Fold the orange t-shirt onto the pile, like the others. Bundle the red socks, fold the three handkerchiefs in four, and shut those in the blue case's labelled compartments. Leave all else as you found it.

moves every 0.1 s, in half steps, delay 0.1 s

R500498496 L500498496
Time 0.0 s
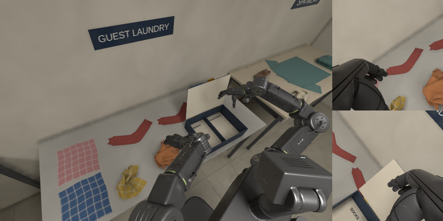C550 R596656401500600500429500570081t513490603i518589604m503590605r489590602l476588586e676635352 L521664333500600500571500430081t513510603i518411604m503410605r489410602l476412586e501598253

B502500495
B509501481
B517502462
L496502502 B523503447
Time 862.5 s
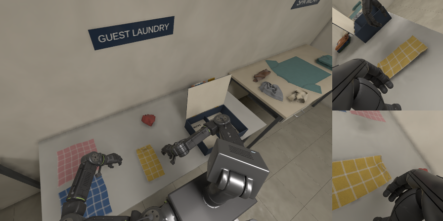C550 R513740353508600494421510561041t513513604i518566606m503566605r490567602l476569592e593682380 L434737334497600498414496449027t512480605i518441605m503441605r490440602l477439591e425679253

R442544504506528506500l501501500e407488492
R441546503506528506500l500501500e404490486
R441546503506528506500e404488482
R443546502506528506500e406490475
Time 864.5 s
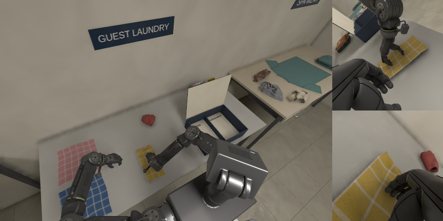C550 R483774355500600501454499589058t513504604i518574605m503575605r490575602l477576591e553693365 L434737334497600498414497449027t512480605i518441605m503441605r490440602l477439591e425680253

hold
Rt500504500i500498500m500497500r500497500l500497500
Rt500506500i500496500m500495500r500495500l500495500
Rr500495500l500495500
Rt500506500i500496500m500495500r500495500l500495500
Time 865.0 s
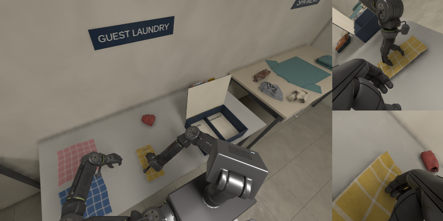C550 R483774355500600501454499589055t513506604i518573605m503573605r490573602l477573592e553693365 L434737334497600498414497449027t512480605i518441605m503441605r490440602l477439591e425680253

Rt500505500i500496500m500495500r500495500l500494500
Rt500505500i500495500m500495500r500495500
Rt500504500i500495500m500495500r500495500l500495500
Rt500504500i500495500m500495500r500495500l500495500
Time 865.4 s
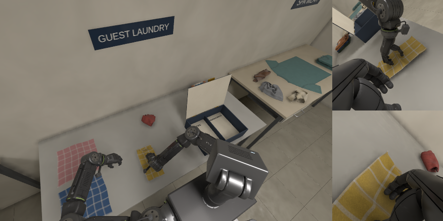C550 R483774355500600501454499589044t513511604i518568605m503568605r490567602l477566592e553693365 L434737334497600498414497449027t512480605i518441605m503441605r490440602l477439591e425680253

Rt500504500i500495500m500495500r500495500l500495500
Rt500504500i500495500m500495500r500495500l500495500
Rt500504500i500494500m500495500r500495500l500495500
Rt500504500i500494500m500495500r500495500l500495500
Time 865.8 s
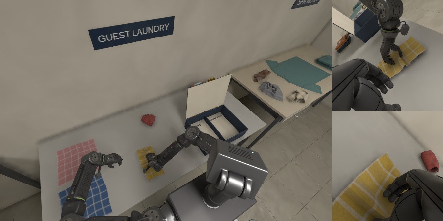C550 R483774355500600501454499589034t513515604i517562606m503561605r490560602l477560592e553693365 L434737334497600498414497449027t512480605i518441605m503441605r490440602l477439591e425680253

Rt500504500i500494500m500495500r500495500l500495500
Rt500504500i500494500m500495500r500495500l500495500
R503500499t500505500i500494500m500495500r500495500l500495500
Rt500505500i500494500m500495500r500495500l500495500
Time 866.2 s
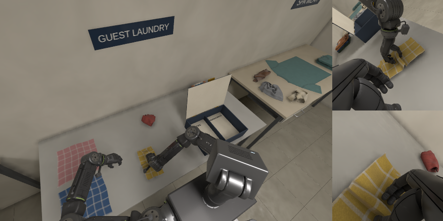C550 R483774355500600501454499589024t512519604i517555606m504555605r490554602l477554592e553693365 L434737334497600498414497449027t512480605i518441605m503441605r490440602l477439591e425680253

Rt500505500i500494500m500495500r500495500l500495500
Rt500505500i500493500m500495500r500495500l500495500
Rt500505500i500493499m500495500r500495500l500495500
Rt500506500i500492499m500495500r500495500l500495500
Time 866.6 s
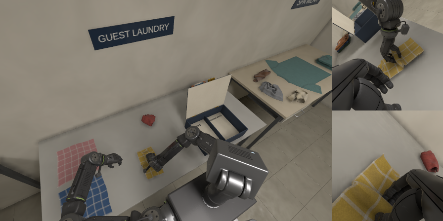C550 R483774355500600501454499589015t513523605i518550606m504550605r490549602l477548592e553693365 L434737334497600498414497449027t512480605i518441605m503441605r490440602l477439591e425680253

Rt500506500i500492499m500495500r500495500l500495500
Rt500507500m500495500r500495500l500495500
Rt500508499i500493498m500495499r500495500l500496500
Rt500503499m500494500r500495500
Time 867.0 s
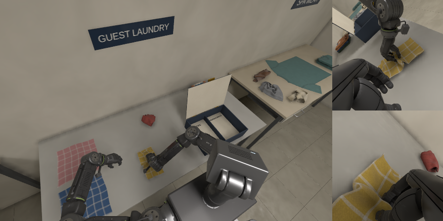C550 R483774355500600501454499589006t512526605i518544606m504544606r490544602l476543592e553693365 L434737334497600498414497449027t512480605i518441605m503441605r490440602l477439591e425680253

Rt500507498i500496498m500499499
Rt501512497i499495498m500499499
Rt502517495i499494497m500499498
hold
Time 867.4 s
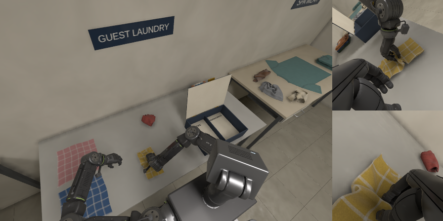C550 R483774355500600501454499589003t512527605i518542605m503542605r490539603l476540592e553693365 L434737334497600498414497449027t512480605i518441605m503441605r490440602l477439591e425680253

hold
Ri499493498
hold
hold
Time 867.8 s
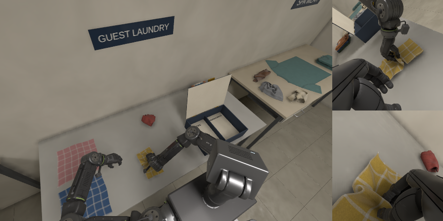C550 R483774355500600501454499589000t512529605i518542605m503543605r490539603l476540592e553693365 L434737334497600498414497449027t512480605i518441605m503441605r490440602l477439591e425680253

hold
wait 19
R503494499
R503484499
R503470499
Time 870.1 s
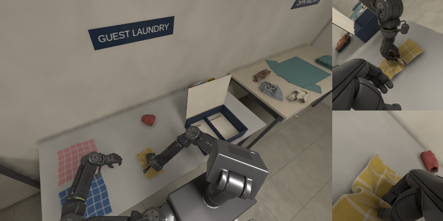C550 R483773355500600501454499589000t512529605i518541605m503543605r490539603l476540592e553693365 L434737334497600498414497449027t512480605i518441605m503441605r490440602l477439591e425680253

R503458499
R503452499
R501450498
R501450498
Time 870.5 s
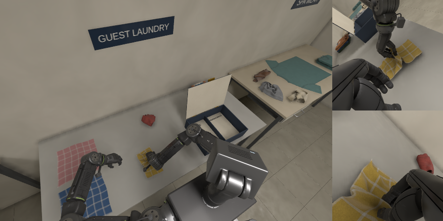C550 R483767355500600501454499589000t512529605i518541605m503543605r490539603l476540592e554690367 L434737334497600498414497449027t512480605i518441605m503441605r490440602l477439591e425680253

R502452501
R503452502e496458511
R506452501e490446510
R508450502e485434510
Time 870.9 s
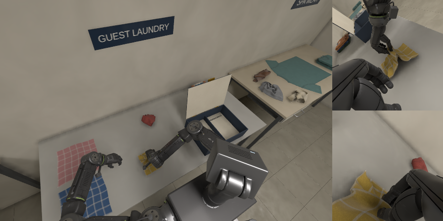C550 R483758356500600501454499589000t512529605i518541605m503543605r490539603l476540592e555685369 L434737334497600498414497449027t512480605i518441605m503441605r490440602l477439591e425679253

R508450502e488432509
R508450502e489430507
R508450502e487434502
R508452502e497442505
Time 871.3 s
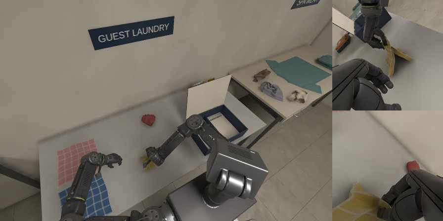C550 R484749356499600501454499589000t512529605i518541605m503543605r490539603l476540592e553670371 L434737334497600498414497449027t512480605i518441605m503441605r490440602l477439591e425679253

R508452502e502456504 Le500500504
R508460502e501464503
R505466503e500468500
Re500480500
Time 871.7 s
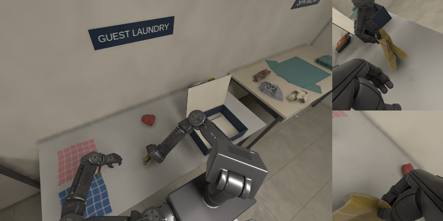C550 R485742357500600501454499589000t512529605i518541605m503543605r490539603l476540592e553664372 L434737334497600498414497449027t512480605i518441605m503441605r490440602l477439591e424679253

R503492499
hold
hold
hold
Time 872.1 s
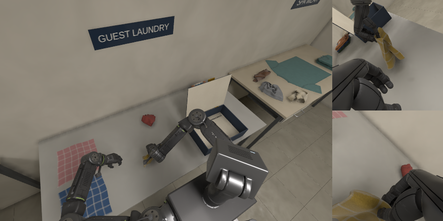C550 R485740357500600501454499589000t512529605i518541605m503543605r490539603l476540592e553661372 L434737334497600498414497449027t512480605i518441605m503441605r490440602l477439591e425679253

hold
hold
hold
hold
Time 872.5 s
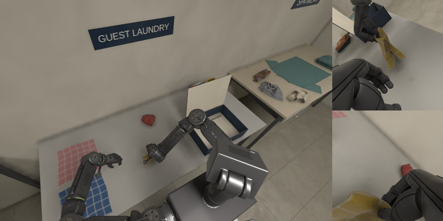C550 R485740357500600501454499589000t512529605i518541605m503543605r490539603l476540592e553661372 L434737334497600498414497449027t512480605i518441605m503441605r490440602l477439591e425679253

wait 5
R519480511503500502500
R536462521505500503500
R553446533509498505500e543436518
R560442537512498507500e548426516
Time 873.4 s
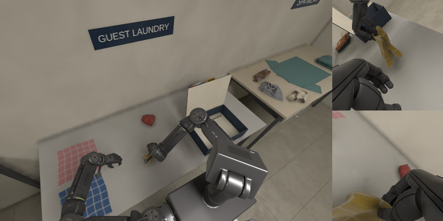C550 R489737359499600503454497589000t512529605i518541605m503543605r490539603l476540592e558657374 L434737334497600498414497449027t512480605i518441605m503441605r490440602l477439591e425679253

R566438541515498506500e555424513
R570438543515498506500e563424511
R574440548515498506500e570420506
R578446552513498505500e579434507
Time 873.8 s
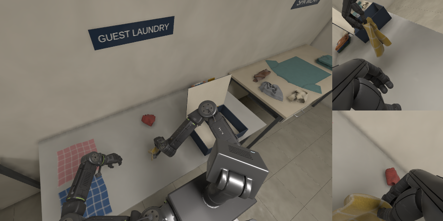C550 R498727365494599510453488587000t512530605i518541605m503543605r490539603l476540592e565646376 L434737334497600498414497449027t512480605i518441605m503441605r490440602l477439591e425679253

R582454554510500506500e594450509
R586462555507500504500e607472511
R591470558507500504500e623490511
R593476559508500502500e626498506
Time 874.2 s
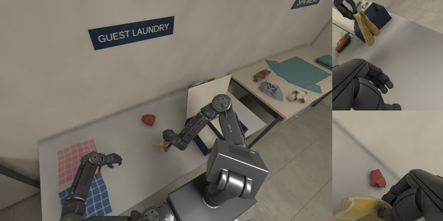C550 R512719375490598517453481586000t512530605i518541605m503543605r490539603l476540592e581637377 L434737334497600498414497449027t512480605i518441605m503441605r490440602l477439591e425679253

R593480559508500502500e633516501
R591482558508500502500e646540495
R593484559505502503500e657564485
R594484561507502504500e659578469
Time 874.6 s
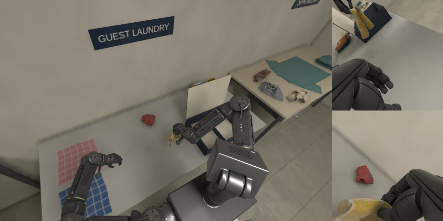C550 R530715386488597522453475585000t512530605i518541605m503543605r490539603l476540592e613642377 L434737334497600498414497449027t512480605i518441605m503441605r490440602l477439591e425679253

R594484561507500504500e650582453
R595486560507500504500e637580439
R595488560507500504500e624570429
R597490561507502504500e604556424
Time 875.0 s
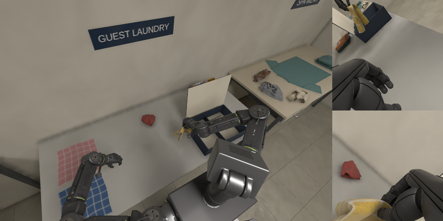C550 R544712396486596524453472584000t512530605i518541605m503543605r490539603l476540592e633653370 L434737334497600498414497449027t512480605i518441605m503441605r490440602l477439591e425679253

R595492560
R594494561
R592496560503500499500
R593498559
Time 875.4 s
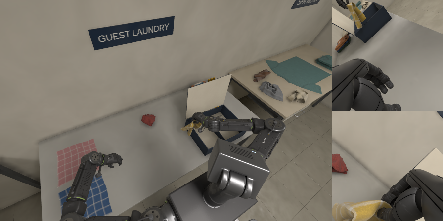C550 R562711408485595527454469583000t512530605i518541605m503543605r490539603l476540592e652662354 L434737334497600498414497449027t512480605i518441605m503441605r490440602l477439591e425679253

R593500559503500502500
R595500560
R595500560
R593500559
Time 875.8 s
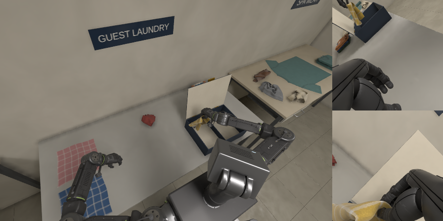C550 R577711418484595528454468583000t512530605i518541605m503543605r490539603l476540592e658665346 L434737334497600498414497449027t512480605i518441605m503441605r490440602l477439591e425679253

R593500559503502499500
R593502559e507508483
R593502559e505506491
R592504560502500501500e501504498
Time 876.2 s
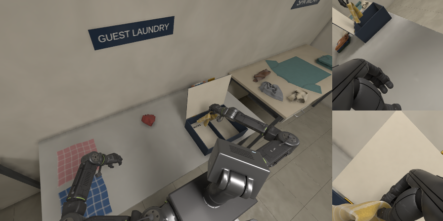C550 R596712430484594529455467583000t512530605i518541605m503543605r490539603l476540592e661667341 L435737334497600498414497449027t512480605i518441605m503441605r490440602l477439591e425679253

R589506561
R588512563504500500500
R584518563503500499500
R579524562
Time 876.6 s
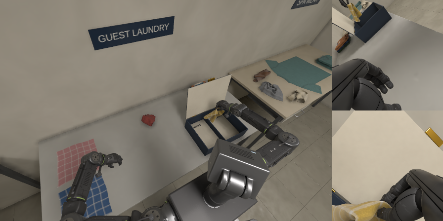C550 R609713439483594529455466583000t512530605i518541605m503543605r490539603l476540592e660666342 L435737334497600498414496449027t512480605i518441605m503441605r490440602l477439591e425679253

R572528563
R567530560
R560530556
R551526548
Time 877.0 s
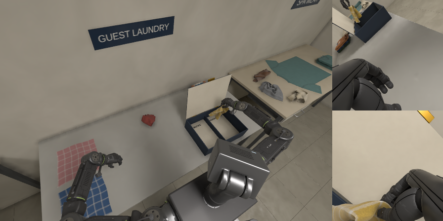C550 R623718451483594530455466582000t512530605i518541605m503543605r490539603l476540592e656665349 L435737334497600498414496449027t512480605i518441605m503441605r490440602l477439591e425679253

R533518531503500499500
hold
hold
hold
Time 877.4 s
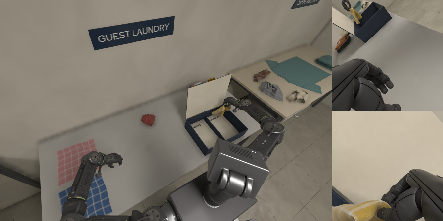C550 R630722457483594531455465582000t512530605i518541605m503543605r490539603l476540592e651665356 L435737334497600498414496449027t512480605i518441605m503441605r490440602l477439591e425679253

R498498496
hold
hold
R498498496
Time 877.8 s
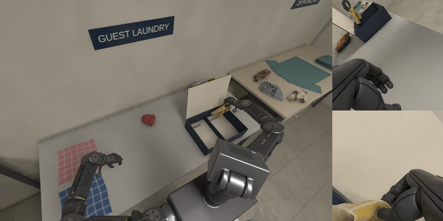C550 R630722457484594531455465582000t512530605i518541605m503543605r490539603l476540592e651665356 L435737334497600498414496449027t512480605i518441605m503441605r490440602l477439591e425679253

hold
R498498496
hold
hold
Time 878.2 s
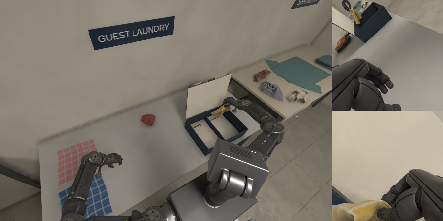C550 R630722457484594531455465582000t512530605i518541605m503543605r490539603l476540592e651665356 L435737334497600498414496449027t512480605i518441605m503441605r490440602l477439591e425679253

hold
hold
hold
R500498496
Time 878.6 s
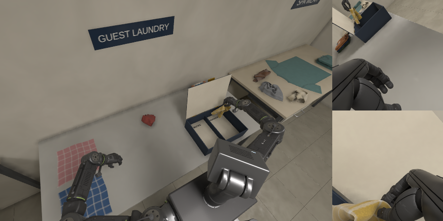C550 R629722457484594531455465582000t512530605i518541605m503543605r490539603l476540592e651665356 L435737334497600498414496449027t512480605i518441605m503441605r490440602l477439591e425679253

R501498494 B501500500
R503498490 B503500500
R503498488 B505499500
R504498486 B506499500
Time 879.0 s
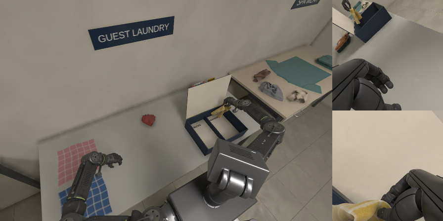C550 R630722457484594531455465582000t512530605i518541605m503543605r490539603l476540592e651665356 L434737334497600498414496449027t512480605i518441605m503441605r490440602l477439591e424679254

R506498482 B507499500
R509498477 B509499500
R509496473 B510499501
R512498472 B511499501
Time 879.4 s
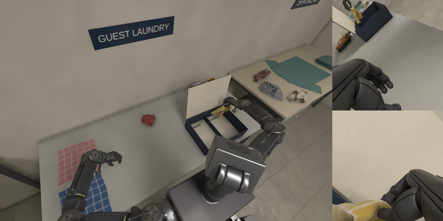C550 R629722457484594531455465582000t512530605i518541605m503543605r490539603l476540592e652665356 L433737337497600498414496449027t512480605i518441605m503441605r490440602l477439591e423679257

R512498472 B513498500
R512498468 B514498500
R515498467 B514498500
R514498464 B515498500
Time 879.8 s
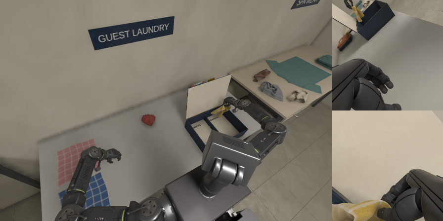C550 R629722458484594531455465582000t512530605i518541605m503543605r490539603l476540592e654666356 L431737343497600498414496449027t512480605i518441605m503441605r490440602l477439591e421680263

R516496461 B516498500
R516498461 B517498501
R516498461 B517498501
R516498461 B517498501
